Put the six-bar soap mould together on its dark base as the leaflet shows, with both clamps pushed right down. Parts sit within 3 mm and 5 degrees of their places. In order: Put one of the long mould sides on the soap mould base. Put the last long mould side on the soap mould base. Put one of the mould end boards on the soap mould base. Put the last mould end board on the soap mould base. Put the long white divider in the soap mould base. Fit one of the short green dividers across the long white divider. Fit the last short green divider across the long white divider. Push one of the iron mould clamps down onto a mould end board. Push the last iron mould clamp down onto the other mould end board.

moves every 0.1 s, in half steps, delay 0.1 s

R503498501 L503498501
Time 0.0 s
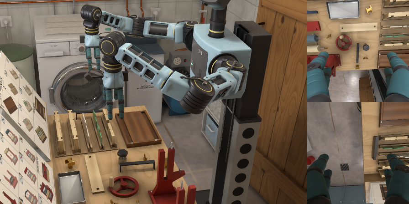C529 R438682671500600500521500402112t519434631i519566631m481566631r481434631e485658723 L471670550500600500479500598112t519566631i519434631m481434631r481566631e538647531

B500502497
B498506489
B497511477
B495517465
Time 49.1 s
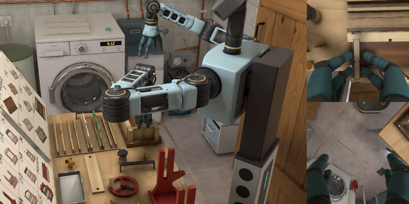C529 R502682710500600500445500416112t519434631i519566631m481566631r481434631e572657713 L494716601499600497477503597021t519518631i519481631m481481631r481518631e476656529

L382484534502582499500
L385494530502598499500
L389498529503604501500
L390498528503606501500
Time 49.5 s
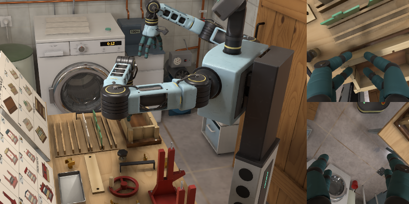C529 R502682710500600500445500416112t519434631i519566631m481566631r481434631e572657713 L473712607500600498526502597022t519519631i519481631m481481631r481519631e474655532

L391500530503606501500e487496538
L391502530503606501500
L389504531503602501500
L389510531503590501500
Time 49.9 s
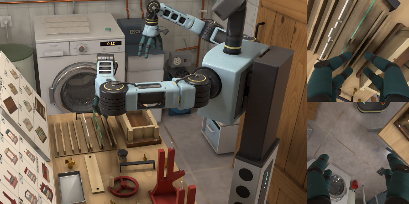C529 R502682710500600500445500416112t519434631i519566631m481566631r481434631e572657713 L456712612500600499572500569022t519519631i519481631m481482631r481519631e473655537

L393516529503572501500
L418522521502546504500
L447526513
L476520505502508504500
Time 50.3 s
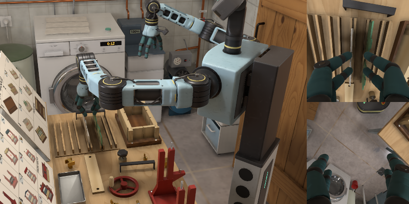C529 R502682710500600500445500416112t519434631i519566631m481566631r481434631e572657713 L438714617501600500595499530022t519519631i519481631m481482631r481519631e471656548

hold
hold
hold
hold
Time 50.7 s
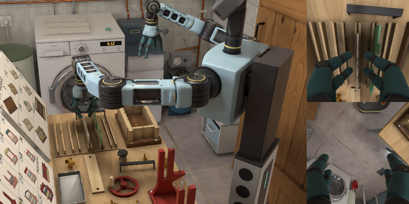C529 R502682710500600500445500416112t519434631i519566631m481566631r481434631e573657713 L435717618500600500596500527022t519519631i519481631m481482631r481519631e471657550

L502514499t500494500i500505500m500505500r500496501
L500530500
L502542499t500494500i500505500m500505500r500496500
L502546499t500494500i500505500m500505500r500495500
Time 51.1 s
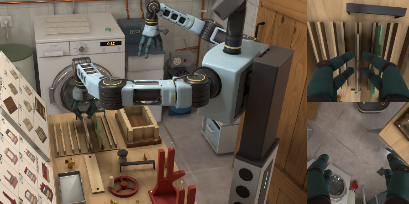C529 R502682710500600500445500416112t519434631i519566631m481566631r481434631e573657713 L434720618500600500596500527013t519514631i519485631m481485631r481516631e471658550

L502536499t500494500i500505500m500505500r500494500
L502526499t500494500i500505500m500505500
Lt500494500i500505500m500505500r500495500
Lt500499500i500505500m500505500r500494500
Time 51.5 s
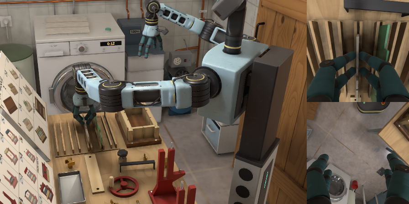C529 R502682710500600500445500416112t519434631i519566631m481566631r481434631e573657713 L434726618500600500596500527002t519508632i519490631m481490631r481510631e471661551

Li500501500m500500499r500494500
Lt500493497i500507497m500507497r500494497
Lt500484492i500519490m500519490r500482490
L502496499t500477487i500530480m500531480r500472480
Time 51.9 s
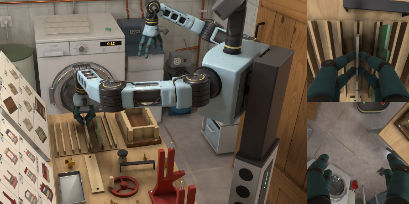C529 R502682710500600500445500416112t519434631i519566631m481566631r481434631e572657713 L434726618500600500596500527000t519506631i519491631m481491631r481507631e471661551

L502474499t500477486i500533478m500533478r500470479
L504444498
L516408502
L538390508
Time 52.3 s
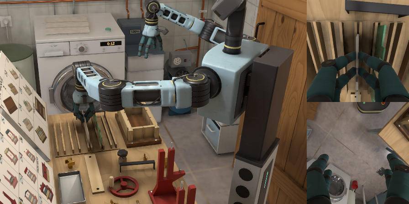C529 R502682710500600500445500416112t519434631i519566631m481566631r481434631e572657713 L434721618500600500596500527000t519505631i519492631m481492631r481506630e471659550

L577400520i500532478
L614428531e500468500
L642460539498500501500
L651482541
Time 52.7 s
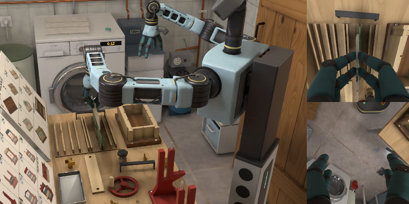C529 R502682710500600500445500416112t519434631i519566631m481566631r481434631e572657713 L448706621499600501596501527000t519505631i519492631m481492631r481506630e471653548

L656494542
L653500541497500499500
L640504535
L618506529
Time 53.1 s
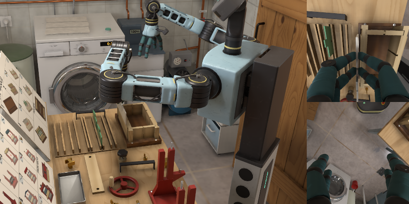C529 R502682710500600500445500416112t519434631i519566631m481566631r481434631e572657713 L473705629498600500596503527000t519505631i519492631m481492631r481506630e471651551

L582512520
L552514511
L526512505
hold
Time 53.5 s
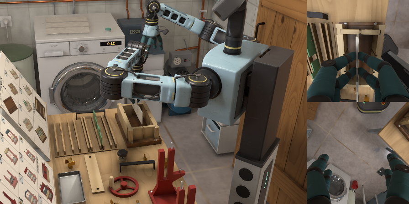C529 R502682710500600500445500416112t519434631i519566631m481566631r481434631e572657713 L486707632498600499596502527000t519505631i519492631m481492631r481506630e471652558

hold
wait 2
L502500499503500501500
L502500499506502504500
L504502498507502506500
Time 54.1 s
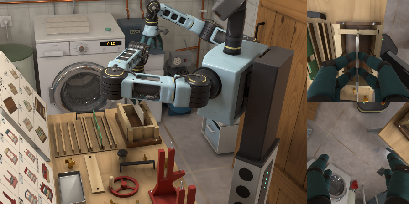C529 R502682710500600500445500416112t519434631i519566631m481566631r481434631e572657713 L487707632498600499596502527000t519505631i519492631m481492631r481506630e471652558

L504506498
L503508497503500503500
L502506495
L502506495500500500500
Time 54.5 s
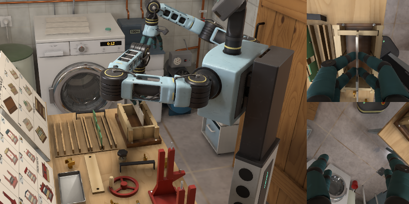C529 R502682710500600500445500416112t519434631i519566631m481566631r481434631e572657713 L487708632496600503596504526000t519505631i519492631m481492631r481506630e471653556

L503508497496500500500
L502510499495500498500
L501512502495500498500
L501512502496500500500
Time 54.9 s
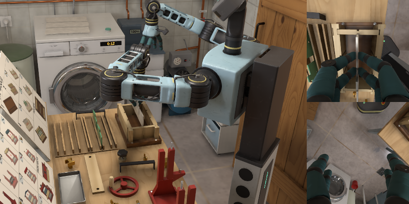C529 R502682710500600500445500416112t519434631i519566631m481566631r481434631e572657713 L487710632496600501596504526000t519505631i519492631m481492631r481506630e471653557

L500512500
L500512500
L502514499
L502514499t500479488i500533477m500532478
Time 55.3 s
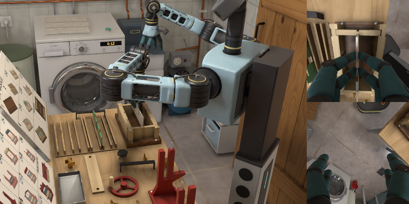C529 R502682710500600500445500416112t519434631i519566631m481566631r481434631e572657713 L487712632496600499596504526000t519505631i519492631m481492631r481506630e471654559

L502512499
L502512499
L501512497
L501512497
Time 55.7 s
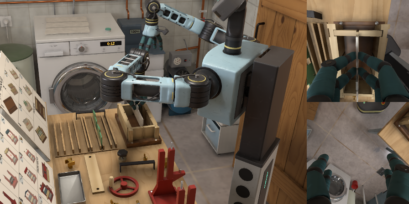C529 R502682710500600500445500416112t519434631i519566631m481566631r481434631e572657713 L487715633496600499596504526000t519505631i519492631m481492631r481506630e471655559

L501512497
L502512499
L502512499
L502512499
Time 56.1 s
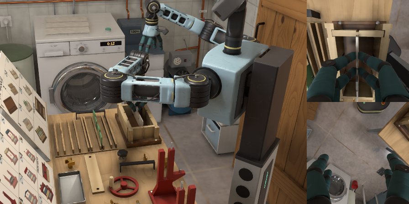C529 R502682710500600500445500416112t519434631i519566631m481566631r481434631e572657713 L487717633496600499596504526000t519505631i519492631m481492631r481506630e471657559

L501512497
L501512497
L501512497
L502512499
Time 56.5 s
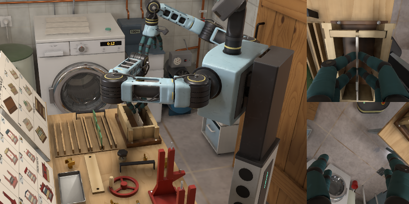C529 R502682710500600500445500416112t519434631i519566631m481566631r481434631e572657713 L487719633496600499596504526000t519505631i519492631m481492631r481506630e471657559

L502512499
L502512499
L501512497
L501512497
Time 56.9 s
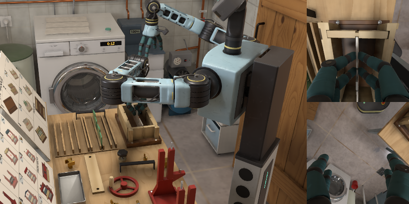C529 R502682710500600500445500416112t519434631i519566631m481566631r481434631e572657713 L487722633496600499596504526000t519505631i519492631m481492631r481506630e471659559

hold
hold
hold
hold
